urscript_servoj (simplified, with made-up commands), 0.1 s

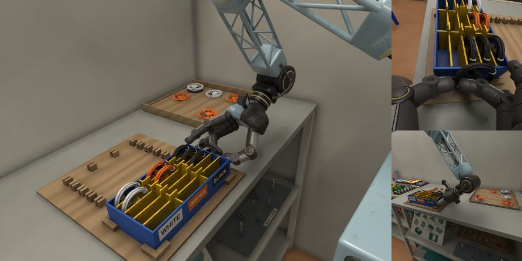R joints -12 58 -46 126 81 93 -98, 523 -3 911, 7 81 -58, 100 -2 10, 5, tips 0 -16 159, 30 95 176, 0 13 159, -30 97 176. Torso joints 550. Base. Camera 136 476 1339, 62 -62 -49, -73 -68 -5
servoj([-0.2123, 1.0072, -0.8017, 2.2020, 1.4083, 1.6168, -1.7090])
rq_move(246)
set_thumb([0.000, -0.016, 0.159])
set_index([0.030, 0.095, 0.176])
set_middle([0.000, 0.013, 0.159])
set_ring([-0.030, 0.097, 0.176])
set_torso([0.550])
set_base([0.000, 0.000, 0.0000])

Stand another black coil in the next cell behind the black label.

servoj([-0.2123, 1.0077, -0.8013, 2.2025, 1.4097, 1.6157, -1.7091])
rq_move(255)
set_thumb([0.000, -0.012, 0.157])
set_index([0.030, 0.097, 0.175])
set_middle([0.000, 0.006, 0.156])
set_base([0.000, 0.000, 0.0001])
